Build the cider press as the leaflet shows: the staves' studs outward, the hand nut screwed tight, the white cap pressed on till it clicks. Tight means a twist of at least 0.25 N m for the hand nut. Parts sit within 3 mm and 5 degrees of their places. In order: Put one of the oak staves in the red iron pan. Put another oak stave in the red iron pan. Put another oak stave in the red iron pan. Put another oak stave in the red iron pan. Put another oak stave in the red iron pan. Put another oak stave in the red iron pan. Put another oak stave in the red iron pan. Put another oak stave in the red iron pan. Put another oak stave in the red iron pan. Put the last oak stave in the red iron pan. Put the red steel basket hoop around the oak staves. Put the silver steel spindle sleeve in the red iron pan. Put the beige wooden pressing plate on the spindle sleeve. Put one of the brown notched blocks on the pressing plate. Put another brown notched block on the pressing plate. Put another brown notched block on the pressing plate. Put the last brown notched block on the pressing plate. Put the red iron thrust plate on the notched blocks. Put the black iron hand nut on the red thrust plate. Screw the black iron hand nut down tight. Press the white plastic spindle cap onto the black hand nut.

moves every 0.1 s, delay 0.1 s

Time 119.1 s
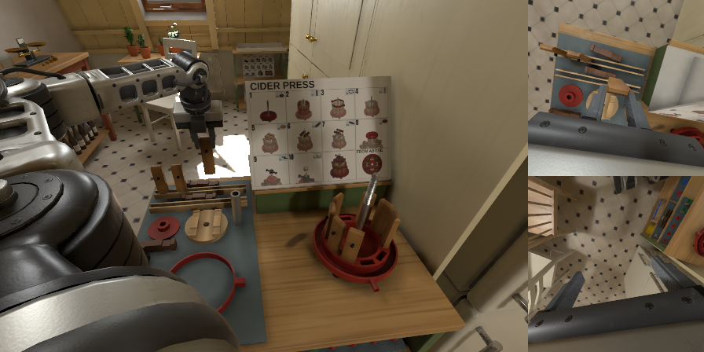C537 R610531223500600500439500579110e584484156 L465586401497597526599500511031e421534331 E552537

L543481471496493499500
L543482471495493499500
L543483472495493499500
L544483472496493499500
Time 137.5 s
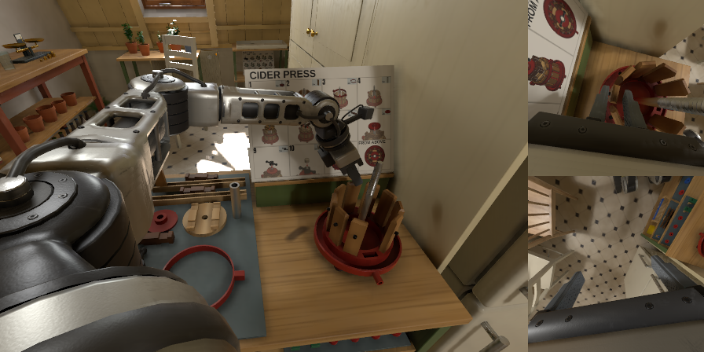C537 R610531223500600500439500579110e584484156 L558593373553584507512501401024e461538348 E552537

L463482508499488502524
L453491511499484503500
L449497513499483503500
L447501514498483503500
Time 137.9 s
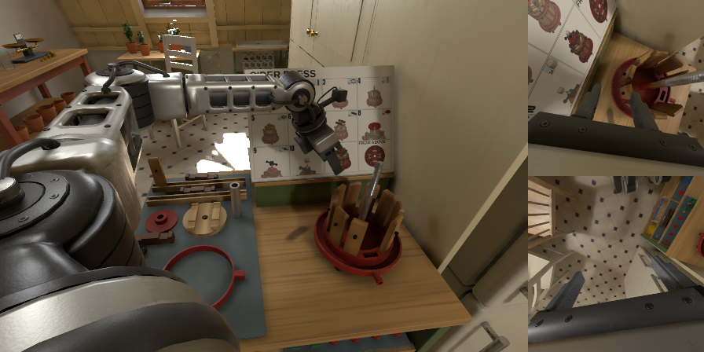C537 R610531223500600500439500579110e584484156 L541586377548586516531501405048e448535346 E552537

L447502514498483503500
L447502513498483504500
L447501513498483504500
L446501513498483503500
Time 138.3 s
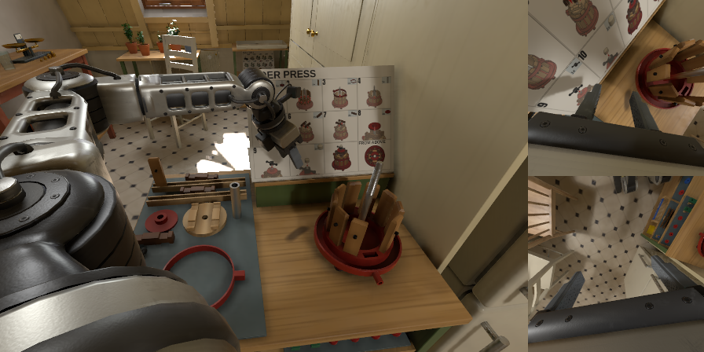C537 R610531223500600500439500579110e584484156 L517587383538589526555500417048e433535339 E552537

L446501513498483503500
L447501513498483503500
Re500500500 L447502513497483502500e479503482
L446502513497483502500
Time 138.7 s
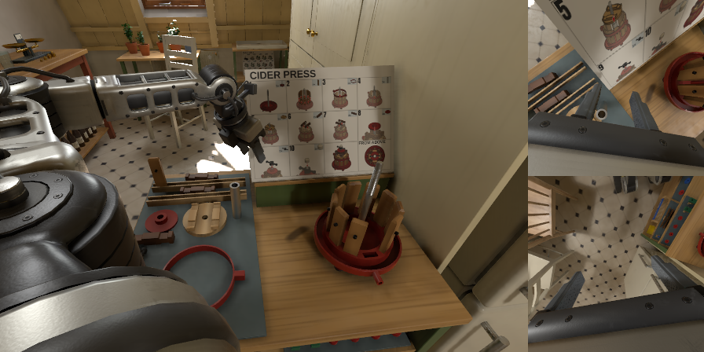C537 R610531223500600500439500579110e584484156 L493587389527591531575500434048e421534331 E552537

L446501512497483502500
L447501512497483502500
L447501512497483502500
L447501512497483502500
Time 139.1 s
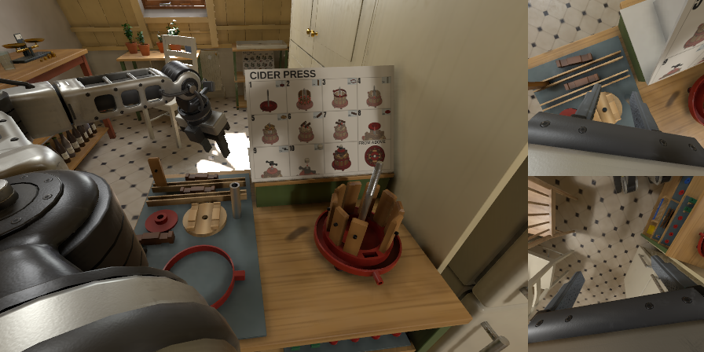C537 R610531223500600500439500579110e584484156 L469588395516593533590500456048e413535323 E552537

L446501512497483502500e493502489
L447501512497483501500e494502492
L447502512497483501500e497501496
L448504511497483501500
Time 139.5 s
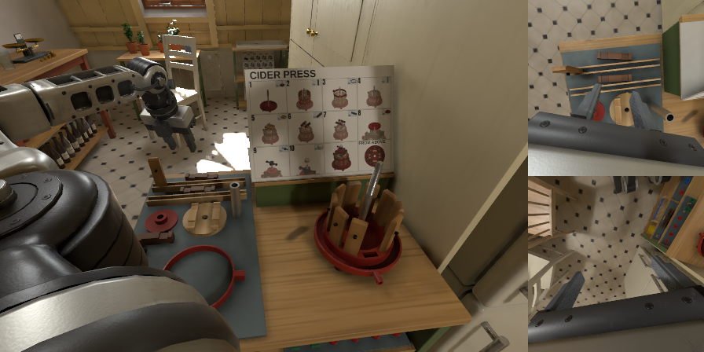C537 R610531223500600500439500579110e584484156 L445588400506595531598500481048e410535319 E552537

L451507510497484500500
L458510509497486500500
L467514508498488501500
L478518506499491501500
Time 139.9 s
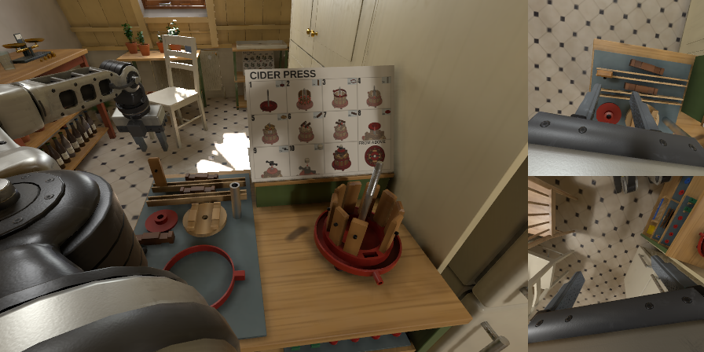C537 R610531223500600500439500579110e584484156 L425592405500596527600499504048e410535319 E552537

L488519504499495500500
L495512502
hold
L501500500
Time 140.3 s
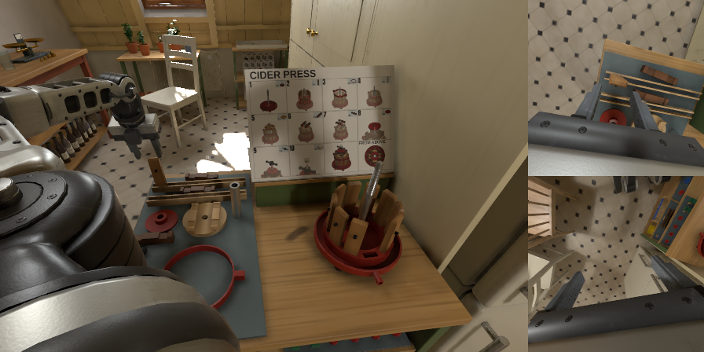C537 R610531223500600500439500579110e584484156 L420598406498597525599500511048e411535321 E552537

hold
hold
hold
L501508502
L501517503
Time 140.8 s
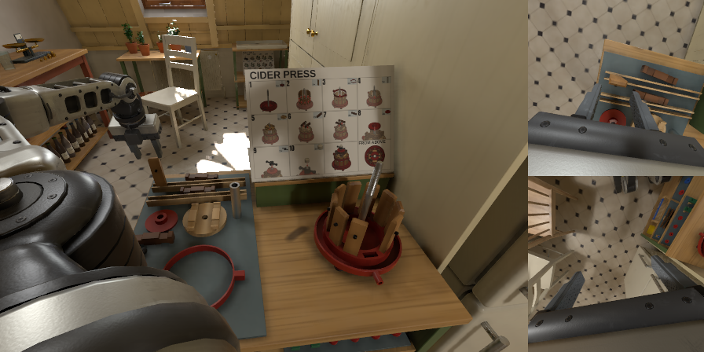C537 R610531223500600500439500579110e584484156 L420599406498597526599500511048e411535321 E552537

L501519503
L500517502
L500513502
L500509501
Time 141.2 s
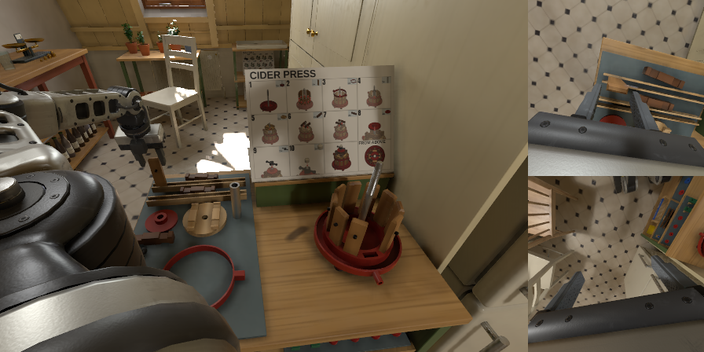C537 R610531223500600500439500579110e584484156 L421607407497597525599500511048e414535324 E552537

L500505501
hold
L500500500
L500500500501500501460
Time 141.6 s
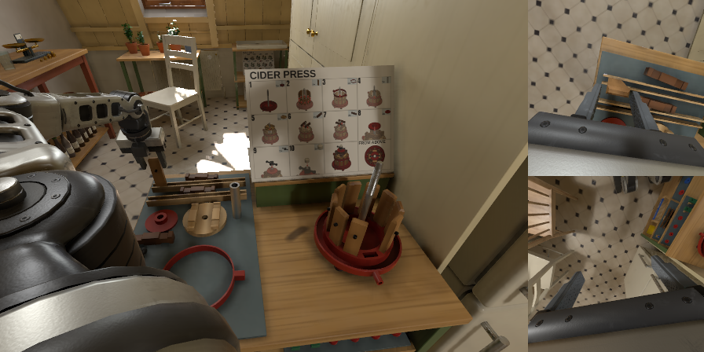C537 R610531223500600500439500579110e584484156 L421609408497597526599500511048e415535325 E552537

L500500500501500501460
L500500500500500500460
L500500500500500499490
L501497500500500500490e500504500
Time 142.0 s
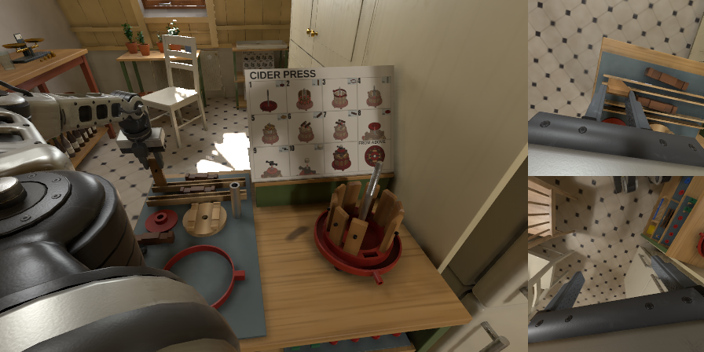C537 R610531223500600500439500579110e584484156 L421609408497596526599500511031e414535325 E552537

L501485500500500500490
L500472499
L501461498
L506454497
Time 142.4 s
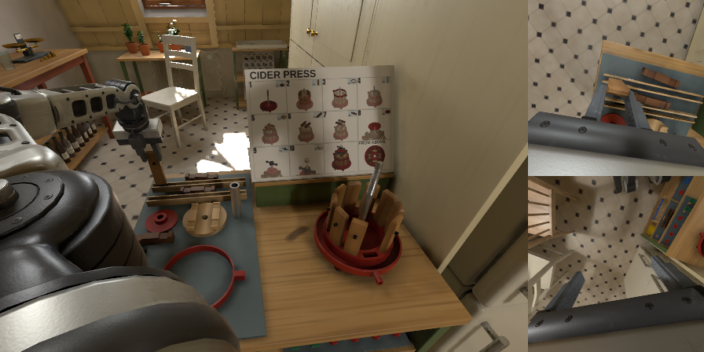C537 R610531223500600500439500579110e584484156 L421600408497596526599500511031e413536323 E552537

L513452494
L521453490e499499497
L529458486e499501499
L536464482
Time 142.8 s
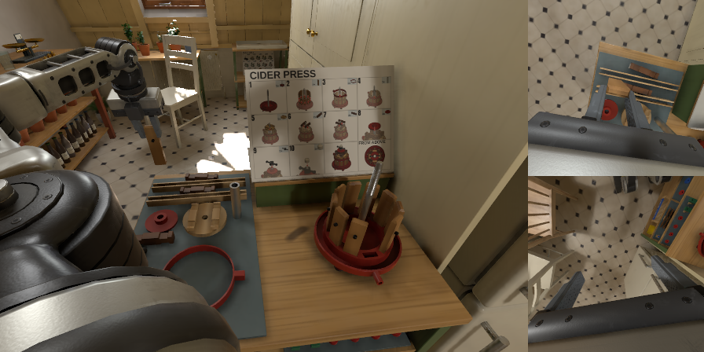C537 R610531223500600500439500579110e584484156 L428579404497596527599500511031e411534321 E552537

L541472479
L545478478
L548484477
L549487476
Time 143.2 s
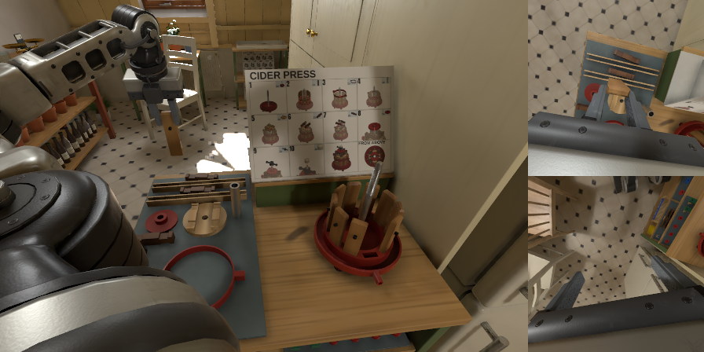C537 R610531223500600500439500579110e584484156 L446567395497596527599500511031e411534321 E552537

L550489476e511501514
L550490476e515502517
L550490476
L550489476
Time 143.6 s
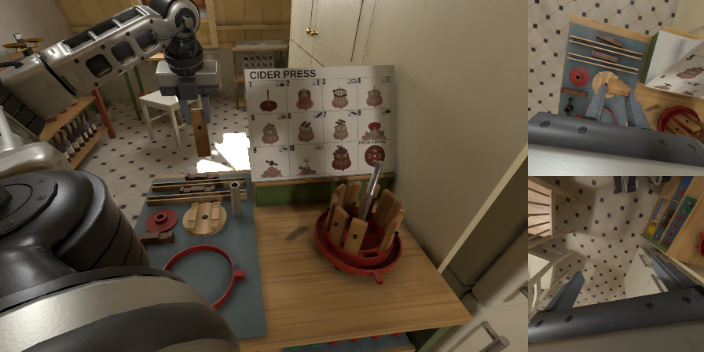C537 R610531223500600500439500579110e584484156 L468561384497596527599500511031e416534326 E552537

L549489476
L548490476
L548490476
L549489476
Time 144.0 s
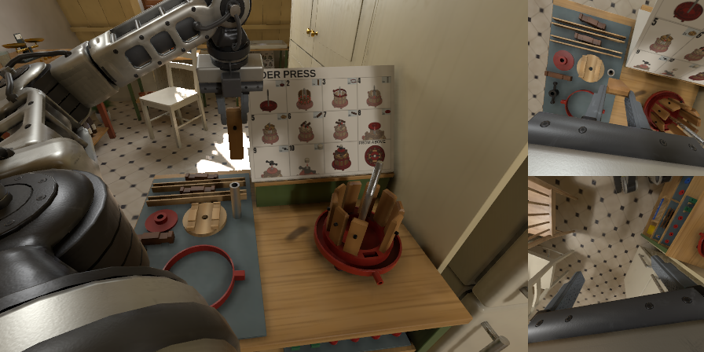C537 R610531223501600500439500579110e584484156 L490556373497596526599500511031e427532335 E552537

L549488476e541492520
L548489476e542488517
L548489476e544486514
L549489476e544482510
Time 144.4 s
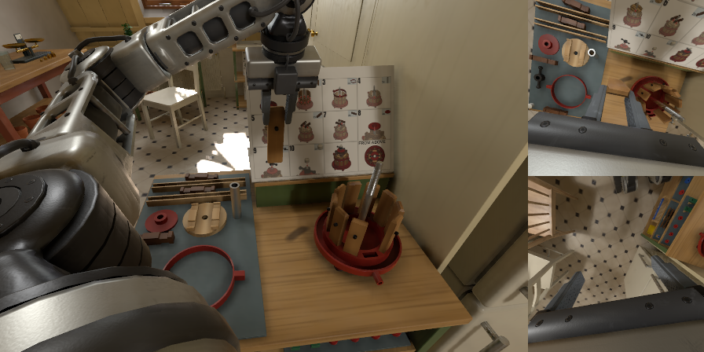C537 R610531223501600500439500579110e584484156 L511552362497596526599500511031e445529344 E552537

L549489477e545478506
L548489476e544474501
L548491476e542470496
L549493476e542468491
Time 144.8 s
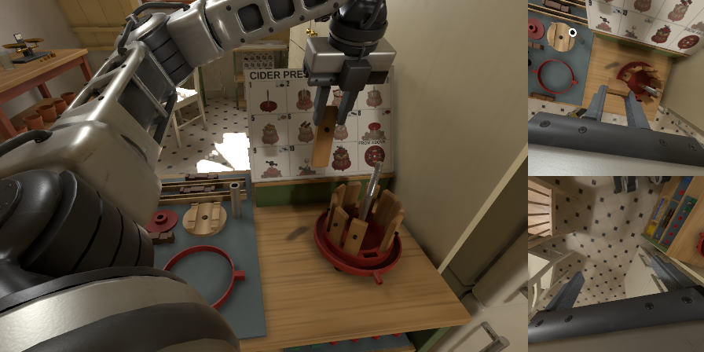C537 R610531223501600500439500579110e584484156 L533547351496596526599501511031e465519347 E552537

L549500476e541471488
L547509477e541480487
L541522480e538494490
L534535483e532507494
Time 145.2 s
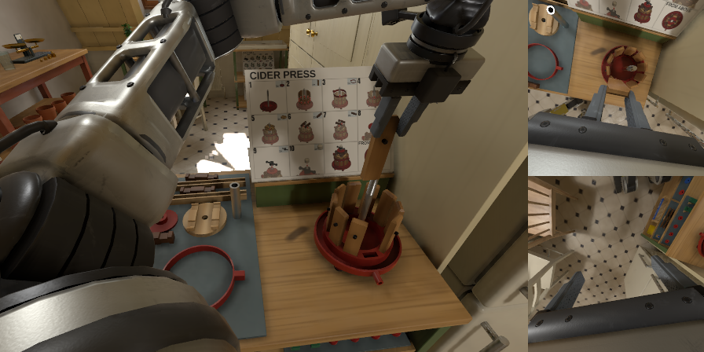C537 R610531223501600500439500579110e584484156 L554548340496596526599501511031e484507342 E552537

L523546489
L513552494
L505554497
L501552499
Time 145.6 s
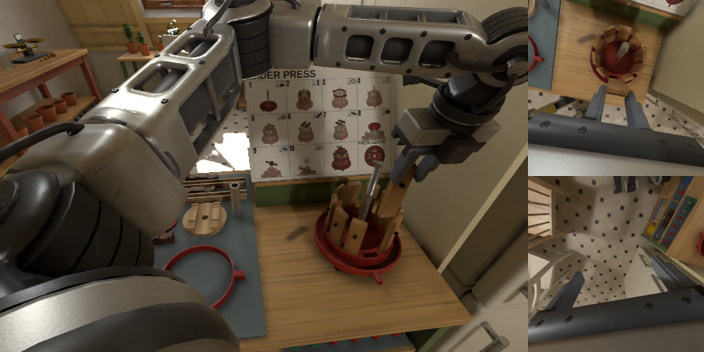C537 R610531223500600500439500579110e584484156 L563569336497596526599501511031e495513341 E552537

L499547501
L499540500
L500533500
L500525500
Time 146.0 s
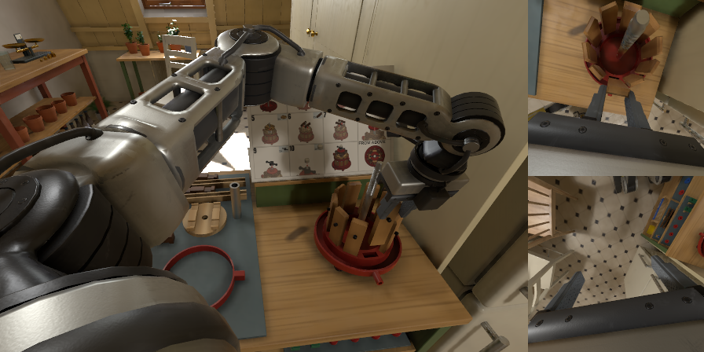C537 R610531223500600500439500579110e584484156 L563589336497596526599500511031e496523342 E552537

L500514500
hold
L500500500
hold
hold
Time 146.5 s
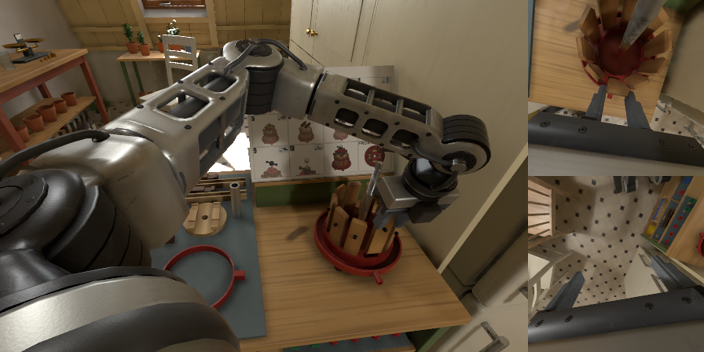C537 R610531223500600500439500579110e584484156 L563594336497596526599500511031e497526343 E552537

L499501500
L499503500
L499504500500499500500
L500504500
L500504500
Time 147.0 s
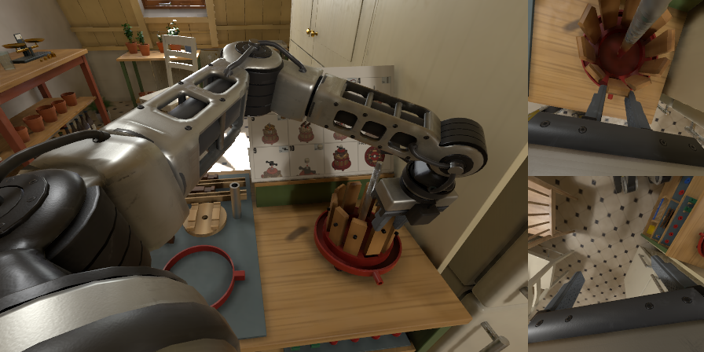C537 R610531223500600500439500579110e584484156 L562596336497596526599500511031e497527343 E552537

L500505500
L500505500
L500505500
L500505500
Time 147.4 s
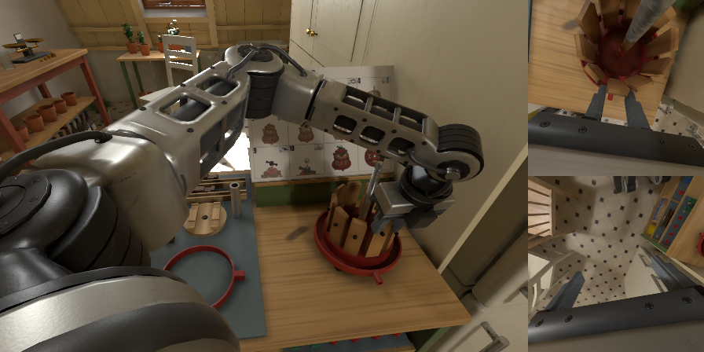C537 R610531223500600500439500579110e584484156 L562598336497596526599500512031e497528343 E552537

L500506500
L500506500
L500505500
L500505500
